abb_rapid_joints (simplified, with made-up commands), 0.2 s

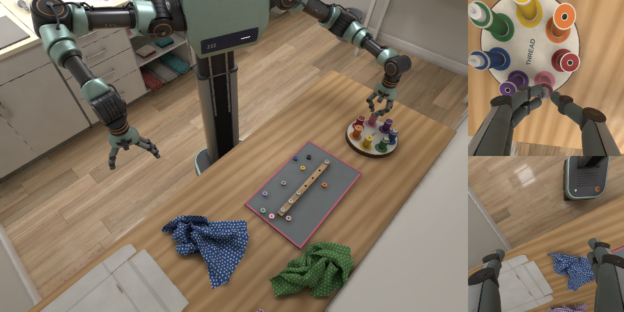R joints -19 111 112 -78 65 112, 415 -456 271, 0 0 -100, 0 100 0, 126, tips 0 -75 146, 12 74 147, -12 74 147. L joints 1 59 82 59 -87 24, 415 573 105, 0 0 -100, -87 -50 0, 12, tips 0 16 145, 12 -13 146, -12 -14 146. Torso joints 808. Base. Camera 1097 -336 1056, -57 19 -80, 36 93 -3
T_ROB_R: MoveAbsJ [-18.8,110.5,111.5,-77.8,65.1,112.2], v10, fine, tool0;
T_ROB_R: g_MoveTo 126.1;
T_ROB_R: Set_thumb [0.0,-74.9,145.6];
T_ROB_R: Set_index [11.5,73.7,146.7];
T_ROB_R: Set_middle [-11.5,73.7,146.7];
T_ROB_L: MoveAbsJ [1.1,58.9,82.4,59.1,-87.0,23.5], v10, fine, tool0;
T_ROB_L: g_MoveTo 11.7;
T_ROB_L: Set_thumb [0.0,15.5,145.0];
T_ROB_L: Set_index [11.5,-12.8,146.4];
T_ROB_L: Set_middle [-11.5,-13.8,146.5];
Set_torso [807.7];
Set_base [0.0,0.0,0.0];

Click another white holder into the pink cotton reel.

T_ROB_R: MoveAbsJ [-18.9,110.7,111.5,-77.7,64.9,112.2], v10, fine, tool0;
T_ROB_L: MoveAbsJ [0.9,59.1,82.6,59.3,-87.0,23.7], v10, fine, tool0;
T_ROB_L: g_MoveTo 6.0;
T_ROB_L: Set_thumb [0.0,13.2,145.0];
T_ROB_L: Set_index [11.5,-11.4,146.3];
T_ROB_L: Set_middle [-11.5,-11.0,146.4];
Set_base [-0.1,0.1,0.0];
